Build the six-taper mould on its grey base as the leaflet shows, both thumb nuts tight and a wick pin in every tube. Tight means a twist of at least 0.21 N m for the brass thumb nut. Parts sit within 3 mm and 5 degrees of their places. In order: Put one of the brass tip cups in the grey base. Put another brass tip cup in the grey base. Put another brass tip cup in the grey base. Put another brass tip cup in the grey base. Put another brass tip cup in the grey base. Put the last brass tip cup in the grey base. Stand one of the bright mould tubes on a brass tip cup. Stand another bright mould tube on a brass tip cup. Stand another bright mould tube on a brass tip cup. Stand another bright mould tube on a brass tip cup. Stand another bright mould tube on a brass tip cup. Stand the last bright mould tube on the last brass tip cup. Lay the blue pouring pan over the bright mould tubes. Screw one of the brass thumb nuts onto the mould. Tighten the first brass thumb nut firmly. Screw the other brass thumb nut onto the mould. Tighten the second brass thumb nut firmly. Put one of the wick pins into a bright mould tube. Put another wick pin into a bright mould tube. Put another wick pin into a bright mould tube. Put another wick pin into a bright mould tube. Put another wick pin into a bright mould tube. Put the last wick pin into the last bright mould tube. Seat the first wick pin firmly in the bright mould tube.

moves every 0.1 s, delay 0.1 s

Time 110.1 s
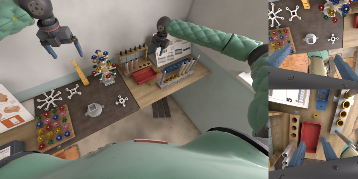C559 R539650425500600500577500436040e639587347 L422596359500600500599500511110e319564291

R446503510e451511529
R447505510e450511527
R448510510e449513524
R451515509e449514521
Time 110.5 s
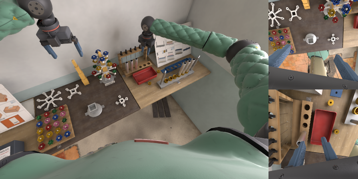C559 R516653430500600500577500436040e621591357 L422596359500600500599500511110e319564291

R463523507e458515514
R477527504
R491524501
R499516500
